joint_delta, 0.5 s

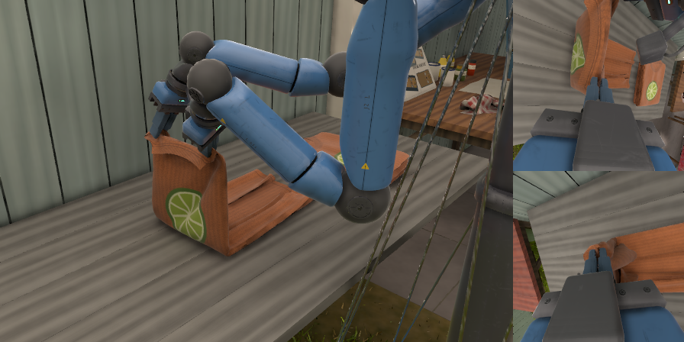R joints -45 44 62 -8 -79 47, 599 254 255, 42 23 -88, 0 -97 -25, 7. L joints 31 -7 138 37 -109 -4, 411 264 270, 50 -37 -78, 1 -90 43, 6. Torso joints 766. Base. Camera -303 861 652, 63 -65 -42, -72 -69 0

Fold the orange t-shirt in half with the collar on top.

R511481538501479485499 L450484527454519514501 B500500500
